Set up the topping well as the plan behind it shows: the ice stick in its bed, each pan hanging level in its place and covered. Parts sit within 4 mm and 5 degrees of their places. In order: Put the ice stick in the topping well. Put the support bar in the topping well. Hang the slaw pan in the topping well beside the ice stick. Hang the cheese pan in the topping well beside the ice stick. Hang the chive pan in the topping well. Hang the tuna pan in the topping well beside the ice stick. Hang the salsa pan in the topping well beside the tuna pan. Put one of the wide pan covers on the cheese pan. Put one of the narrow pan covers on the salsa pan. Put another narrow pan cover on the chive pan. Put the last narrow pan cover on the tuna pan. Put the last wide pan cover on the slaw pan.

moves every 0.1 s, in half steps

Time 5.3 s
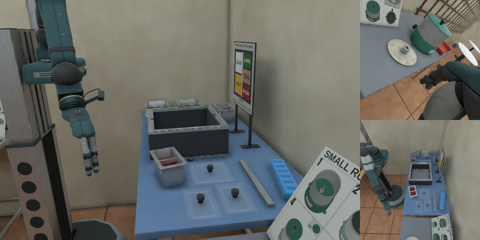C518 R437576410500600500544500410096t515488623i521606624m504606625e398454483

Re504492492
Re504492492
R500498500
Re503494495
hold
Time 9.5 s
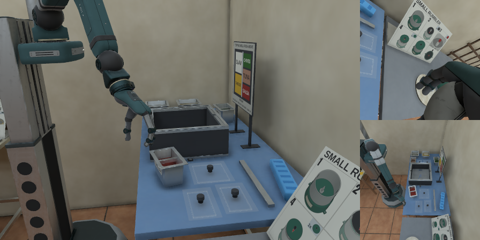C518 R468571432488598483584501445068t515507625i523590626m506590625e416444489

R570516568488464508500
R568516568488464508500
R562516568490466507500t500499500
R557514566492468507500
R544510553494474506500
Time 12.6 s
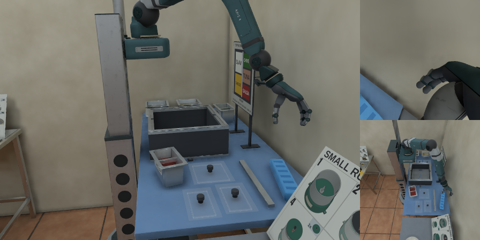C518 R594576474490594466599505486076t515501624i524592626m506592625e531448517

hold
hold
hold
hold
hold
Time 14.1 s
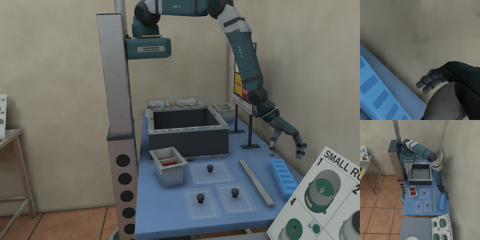C518 R593610475490594467599506486076t515501624i524592626m506592625e537478514

R501560502
R501542502
R501522502
hold
hold
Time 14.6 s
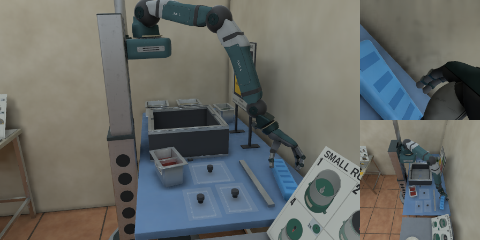C518 R593620475490594466599505486076t515501624i524592626m506592625e536488515

hold
hold
R500514500
R500528500
R500536500
R500536500
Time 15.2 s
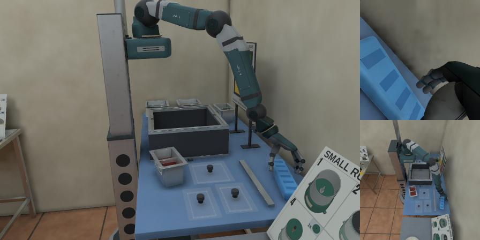C518 R593624475490594466599505486076t515501624i524592626m506592625e536494515

R500534500
R502530499
R502518499
R500506500
hold
Rt500505500i500497500m500495500
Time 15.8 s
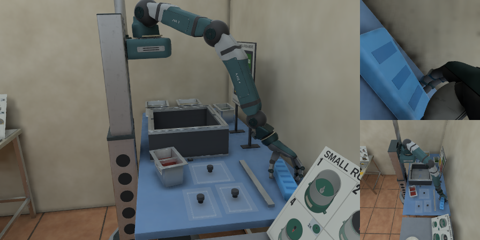C518 R593631475490594466599505486076t515501624i524592626m506592625e534501516

hold
Ri500497500m500495500
Rt500504500i500497500m500495500
Rt500504500i500497500m500495500
Rt500504500i500497500m500495500
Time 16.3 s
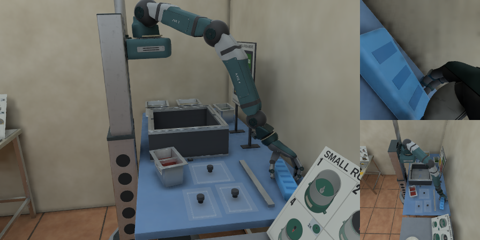C518 R593630475491594466599505486063t515508624i524587626m506585625e534501516

Rt500504500i500497500m500495500
Rt500504500i500496500m500495500
Rt500504500m500495500
Rt500504500i500496500m501500500
Rt500499500i500496500
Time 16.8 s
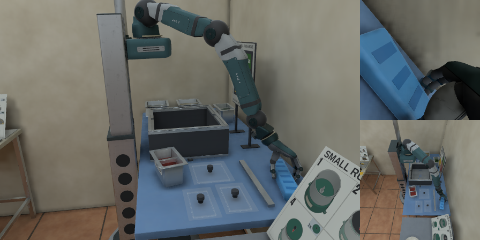C518 R593630475491594466599505486054t515512624i524582626m506580626e534501516

Ri500496500
Ri500495500
Rt500505499i500498499m499497499
Rt501516498i500493499m499492498
Rt502526496i499489498m499488497
Rt502526495i499487498m500488497
Rt502527495i499486498m500486497
Ri499485498
hold
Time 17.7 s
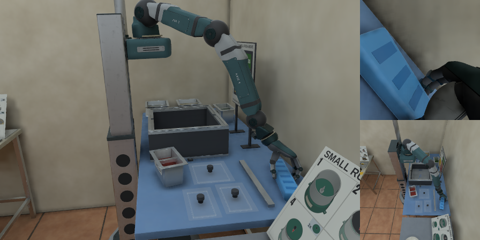C518 R593631475491594466599505486049t515514624i524578625m507578625e534501516

Ri499486498
R500496500
R500480500
R500460500
R502446499
R501438502
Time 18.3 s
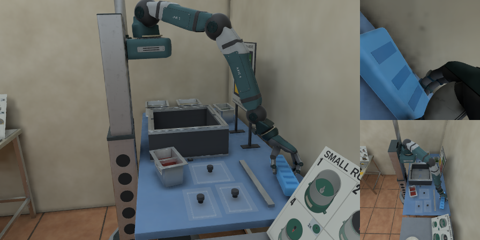C518 R593624475491594466599505486049t516514624i524578625m507578625e536493515

R500428500
R499416498
R499402498
R499390498
R500384500
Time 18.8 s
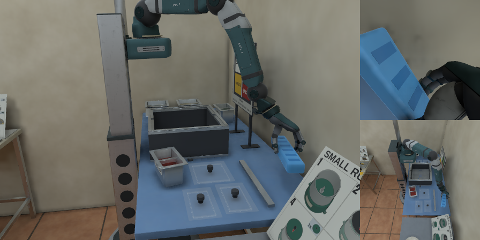C518 R593601475491594466599505486049t516514624i524578625m507578625e537470515

R497386497
R486390488500504500500
R467402477500508500500
R442432462501512502500
R418464447501518502500
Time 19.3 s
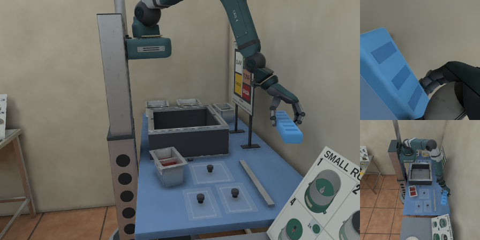C518 R586576471489594467598504481049t516514624i524578625m507578625e530446515

R406486442500520500500
R400496444500520500500
R395498450501520502500
R395498454501522502500
R392496459500522500500
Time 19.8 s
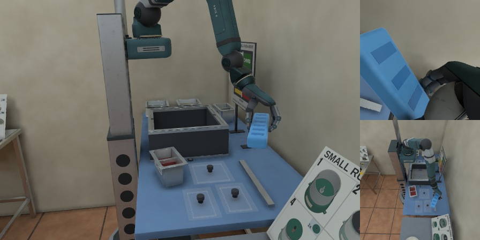C518 R560575458483594470593505463049t516514624i524578625m507578625e519441505

R392498464500522500500
R389498469500522500500
R386498474501522502500
R386498480501522502500
R386498484500522500500
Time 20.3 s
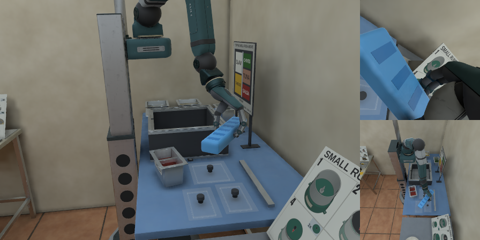C518 R531575451477594474584505445049t516514624i524578625m507578625e505438497

R385498489498522501500
R385498495500524500500
R385498501501524502500
R385498508501524502500
R385498514501524502500
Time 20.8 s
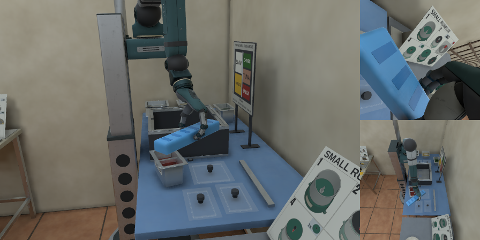C518 R502575451472594479570505429049t516514624i524578625m507578625e490436492

R387498520500526500500
R394498524500524500500
R404498527501522502500
R424498525501518502500
R445496520500514500500t500527494
